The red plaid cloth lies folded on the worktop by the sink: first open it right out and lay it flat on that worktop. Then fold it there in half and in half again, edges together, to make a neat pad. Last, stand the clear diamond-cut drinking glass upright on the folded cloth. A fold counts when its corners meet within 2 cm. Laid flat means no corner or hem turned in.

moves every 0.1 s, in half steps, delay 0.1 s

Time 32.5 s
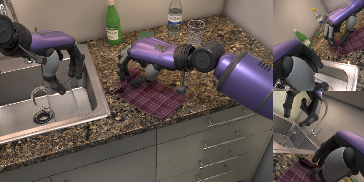C542 R484671457457586527427449546024t526557717i541606719m511609719r483570611l462568601e632644345 L433650432504600508458509409054t527458717i541378719m511378719r483430615l462432604e376614286

R483496506496506492500t500496500i501504500r500500503l501500502
R480498508498506495500t500497500
R480498508498506495500
R482496508498506493500t500498500
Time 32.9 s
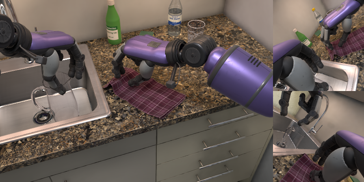C542 R480671460462589525427455551032t526553717i542611719m511612719r483570616l463568604e625641347 L433650431504600508458509409054t527458717i541378719m511378719r483430615l462432604e376614285

R480496508498506493500
R480496508498506495500
R482496508498506495500t500501500
R484492509500506494500
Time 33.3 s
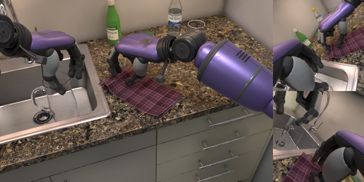C542 R476671462467592523427460555034t526551717i542611719m511612719r483570616l463568604e618638349 L433650431504600508458509409054t527458717i541378719m511378719r483430615l462432604e376614285

R482478508496508492500
R483458506495510490500e449448530
R485438505493512489500e461426550
R489436500492510486500e464420551
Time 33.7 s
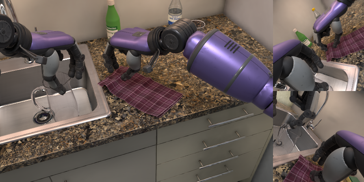C542 R473666464474594521428467561033t526552717i542611719m511612719r483570616l463568604e611632352 L433650432504600508458509409054t527458717i541378719m511378719r483430615l462432604e376614286

R497456501e471442534
hold
R503502497500500500500
hold
